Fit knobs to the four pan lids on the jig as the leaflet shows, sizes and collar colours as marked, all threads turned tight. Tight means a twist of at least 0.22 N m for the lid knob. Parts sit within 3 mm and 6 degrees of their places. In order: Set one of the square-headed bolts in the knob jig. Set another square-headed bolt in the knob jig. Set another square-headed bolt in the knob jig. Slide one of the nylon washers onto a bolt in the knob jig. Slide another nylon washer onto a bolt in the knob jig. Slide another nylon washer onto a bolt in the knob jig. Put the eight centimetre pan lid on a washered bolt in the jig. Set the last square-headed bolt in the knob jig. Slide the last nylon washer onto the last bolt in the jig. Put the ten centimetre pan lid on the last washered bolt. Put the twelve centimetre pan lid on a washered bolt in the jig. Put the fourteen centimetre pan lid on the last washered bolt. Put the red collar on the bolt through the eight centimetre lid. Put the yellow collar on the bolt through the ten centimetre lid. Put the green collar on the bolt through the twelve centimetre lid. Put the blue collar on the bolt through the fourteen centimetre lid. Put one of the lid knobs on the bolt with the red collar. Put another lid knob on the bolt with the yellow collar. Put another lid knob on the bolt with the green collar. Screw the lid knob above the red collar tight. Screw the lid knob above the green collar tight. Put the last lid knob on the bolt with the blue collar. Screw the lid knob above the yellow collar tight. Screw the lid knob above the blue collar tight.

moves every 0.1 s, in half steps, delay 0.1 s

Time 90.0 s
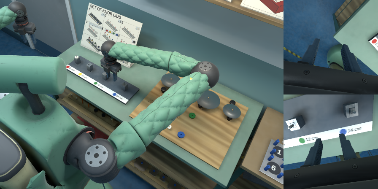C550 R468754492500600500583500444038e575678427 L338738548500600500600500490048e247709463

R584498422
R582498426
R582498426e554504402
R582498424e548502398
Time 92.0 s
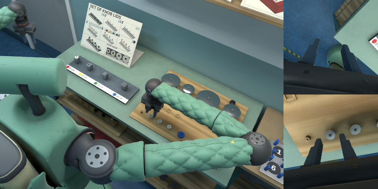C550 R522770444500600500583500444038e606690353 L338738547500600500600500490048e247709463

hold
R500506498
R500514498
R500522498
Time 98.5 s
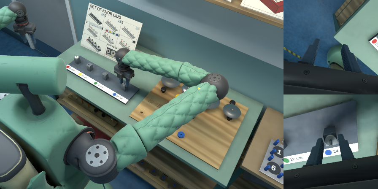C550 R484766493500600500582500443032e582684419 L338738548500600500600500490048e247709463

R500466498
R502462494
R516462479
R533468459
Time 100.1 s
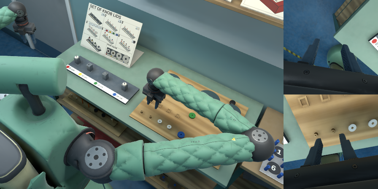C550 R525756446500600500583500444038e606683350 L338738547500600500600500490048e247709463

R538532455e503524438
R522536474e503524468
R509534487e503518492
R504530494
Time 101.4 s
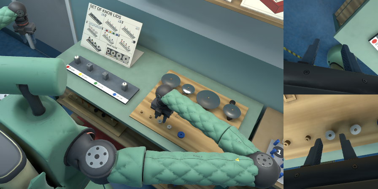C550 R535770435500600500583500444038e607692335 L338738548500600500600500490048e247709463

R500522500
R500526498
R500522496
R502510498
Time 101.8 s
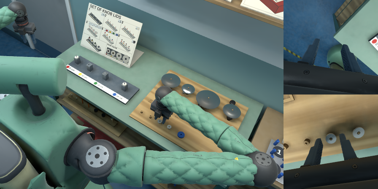C550 R535774436500600500583500444038e607694336 L338738548500600500600500490048e247709463

R500502498
hold
hold
R502498498500500500462
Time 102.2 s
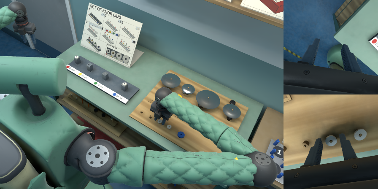C550 R535776436500600500583500444038e607694336 L338738548500600500600500490048e247709463

hold
hold
hold
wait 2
R500486496
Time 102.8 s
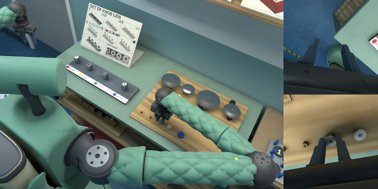C550 R535776436500600500583500444023e607694336 L338738548500600500600500490048e247709463

R500474496
R498462498e500480502
R496454502e499476508
R489440509e501472514
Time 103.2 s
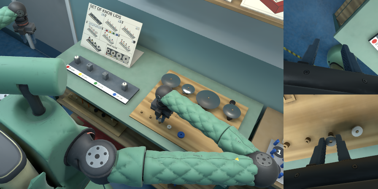C550 R535770436500600500583500443023e607692335 L338738547500600500600500490048e247709463

R481430517e500468528
R465426531e497462558
R450428548e495460588
R439446557e492462606
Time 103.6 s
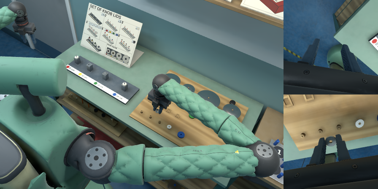C550 R529756442500600500583500444023e606685341 L338738547500600500600500490048e247709463

R431460565e487466617
R426472568e480470623
R426484568e474482624
R424490570e470484624
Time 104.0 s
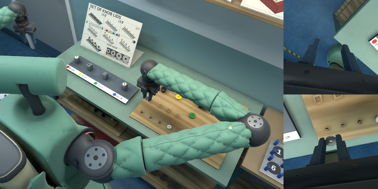C550 R514748456500600499582499443023e603677364 L338738548500600500600500490048e247709464

R426494568e464488620
R424498570e461490617
R426498570e455498615
R424498570e451496610
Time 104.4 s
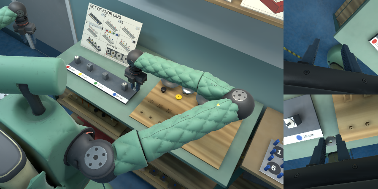C550 R498748471500600499582499443023e596674390 L338738548500600500600500490048e247709463

R426498568e448498604
R426498570e442502604
R424498570e440504600
R426498568e436504593
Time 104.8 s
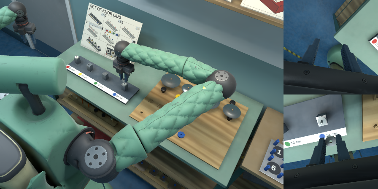C550 R482748487500600499582499443023e584673412 L338738548500600500600500490048e247709463

R424498568e433504591
R426500568e431508587
R428502568e429510583
R433506563e434514573
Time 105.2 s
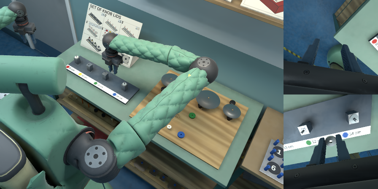C550 R465748503500600499582499443023e570673430 L338738548500600500600500490048e247709463

R442508554e441516561
R457514541e452518548
R470518528
R485520513
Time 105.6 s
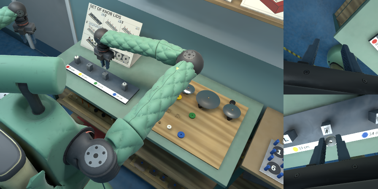C550 R454751514500600499582499443023e558675443 L338738548500600500600500490048e247709463

R496520502
R500518496
R500514496
R500508498
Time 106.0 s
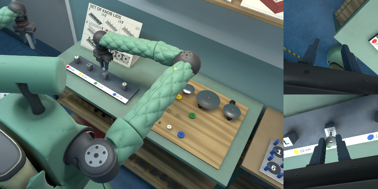C550 R453756515500600500582500443023e556678445 L338738547500600500600500490048e247709463

R500504498
R500502498
R500502496
hold
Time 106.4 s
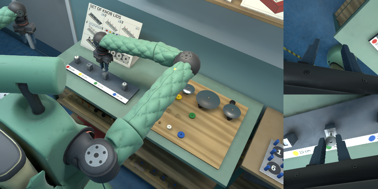C550 R453758515500600500583500444023e556679446 L338738548500600500600500490048e247709463

hold
hold
R502504498
R502510498
R502512498
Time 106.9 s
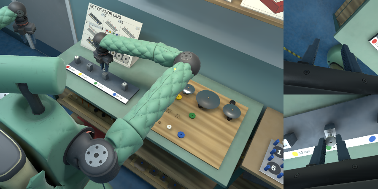C550 R453759515500600500583500444023e556679446 L338738548500600500600500490048e247709463

R500510498
R500508498
R500508496
R500512496
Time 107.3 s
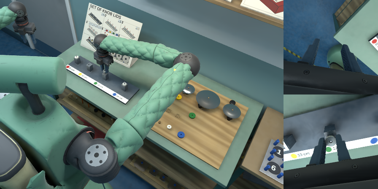C550 R453761515500600500583500444023e556681446 L338738548500600500600500490048e247709463

R500516496
R500516498
R500512498
R500504498e491502507
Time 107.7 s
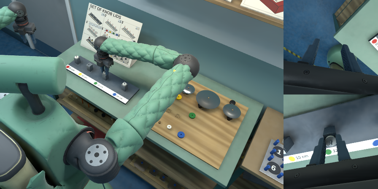C550 R453765515500600500583500444023e556683446 L338738548500600500600500490048e247709463

hold
hold
hold
R502498498502500500510
R502498498502500500509
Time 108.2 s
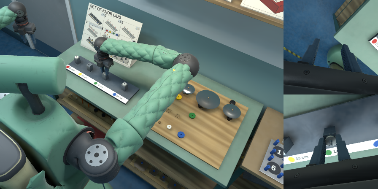C550 R453766515500600500583500444023e556683447 L338738547500600500600500490048e247709463

R500498496500500500500
hold
hold
R500496498
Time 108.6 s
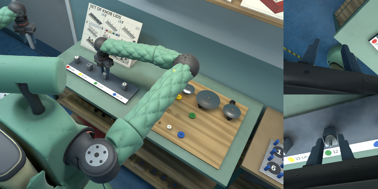C550 R453766515500600500583500444032e556683446 L338738548500600500600500490048e247709463

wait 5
R500488498
R500478498
R500466496
R504460494
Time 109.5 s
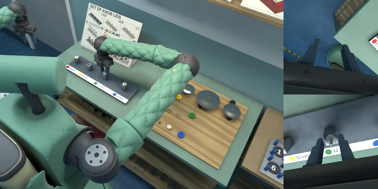C550 R453764515500600500583500444032e556682446 L338738548500600500600500490048e247709463

R521460490500502500500
R541462485500506500500
R566468475500510500500e541484459
R585476469500512500500e554488446
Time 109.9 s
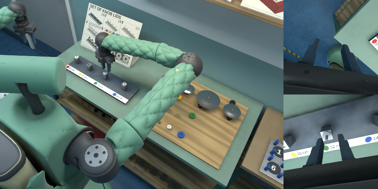C550 R457756513500600500581500442032e560678442 L338738548500600500600500490048e247709463

R595486463500514500500e559496439
R599490464500514500500e559502435
R601494464500514500500e558506432
R601496466500514500540e554506432
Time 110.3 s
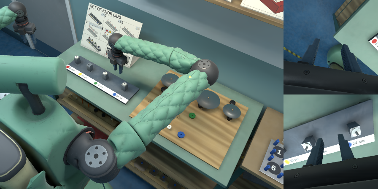C550 R476753507500600500575500434032e573676428 L338738547500600500600500490048e247709463

R603496468500514500540e552506430
R601496470500514500540e546506431
R605496472500514500540
R602498474498514500526
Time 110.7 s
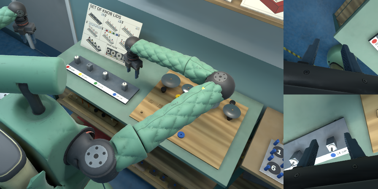C550 R498753500500600501568501427068e586676411 L338738548500600500600500490048e247709463

R602498476498514500500
R606498478500514498500e531506436
R606498482500514498500e527502440
R604498484500512500500e522510448
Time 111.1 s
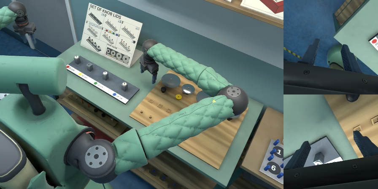C550 R521753496500600500560500420094e594678394 L338738548500600500600500490048e247709463

R603498486500512500500e520512449
R605498486500514500500e518510451
R607498487500514498500e516510455
R607498487500514498500e513512461
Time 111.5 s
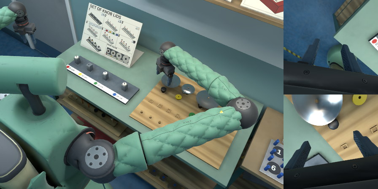C550 R543753493499600500552500415094e599679381 L338738547500600500600500490048e247709463

R605500486500514500500e511512465
R603502488500514500500e508510471
R593506489500514500500
R583508489500514498500
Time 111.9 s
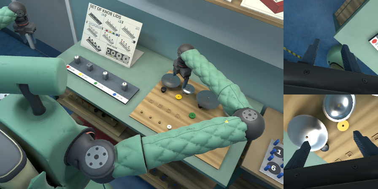C550 R565753491500600500543500410094e602681371 L338738547500600500600500490048e247709463

R565514491500510498500
R545518494500508500500
R522522496
R508524497
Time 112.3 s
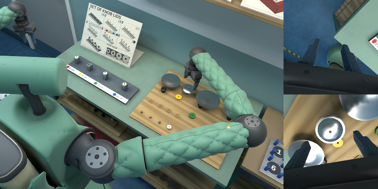C550 R580757490500600500536500407094e604684367 L338738547500600500600500490048e247709463

R500520498e499508510
R498516498e499506510
R500510498e499506510
R500508496e499506510
